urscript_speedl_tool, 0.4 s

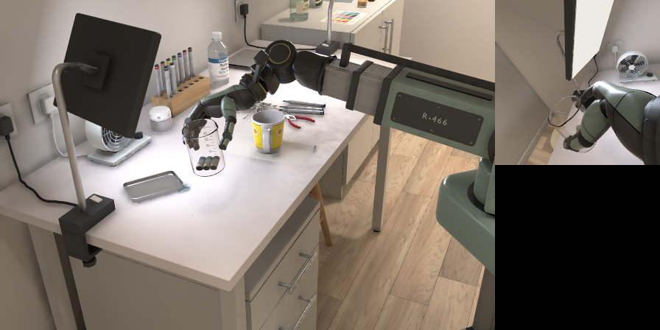R -102 499 1006, -28 62 -73, -91 7 41, 64, tips 15 6 125, 21 85 125, 4 85 125, -12 80 122. Camera 687, -2 48 87, 100 3 0

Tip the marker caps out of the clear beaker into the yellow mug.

speedl(in_tool([-0.145, -0.034, -0.176, -0.29, -0.32, 0.38]), a=5)
rq_move(123)
set_thumb([0.000, 0.000, 0.000])
set_index([0.000, 0.000, 0.000])
set_middle([0.000, 0.000, 0.000])
set_ring([0.000, 0.000, 0.000])
